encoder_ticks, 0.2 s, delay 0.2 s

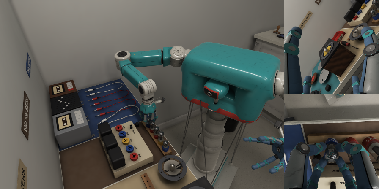R joints 68 69 -66 127 86 -86 55, 367 -251 65, 0 0 -100, 96 30 0, 28, tips 0 -22 123, 19 0 123, 0 19 123, -19 0 123. L joints -11 39 16 143 -98 43 -120, 376 256 197, 72 -69 -7, -69 -71 -11, 126, tips 0 73 123, 73 0 123, 0 -73 123, -73 0 123. Torso joints 381. Base. Camera 942 218 783, -61 -53 -59, -63 77 -5
2824,2829,1298,3493,3026,1069,2677,28,0,-22,123,19,0,123,0,19,123,-19,0,123,1924,2489,2226,3679,930,2536,685,126,0,73,123,73,0,123,0,-73,123,-73,0,123,381,0,0,2048

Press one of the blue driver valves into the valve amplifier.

2841,2836,1312,3495,3052,1054,2677,8,0,-13,119,6,0,118,0,6,118,-7,0,118,1924,2489,2226,3678,931,2536,684,126,0,73,123,73,0,123,0,-73,123,-73,0,123,381,0,0,2048
